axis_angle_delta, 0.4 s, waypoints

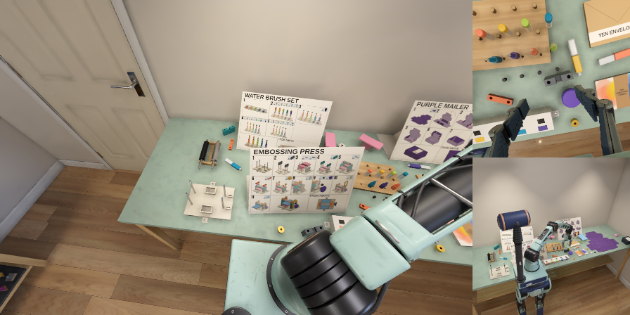R 348 -569 127, 0 -1 -100, 5 -100 1, 94. Base. Head 6 53. Camera -7 143 756, 60 6 -80, 11 -99 0

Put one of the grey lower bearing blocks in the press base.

position: 0.0 0.1 -4.1; rotation: -0.87 -0.49 0.09 0.1
base: 0.0 0.1 0.0
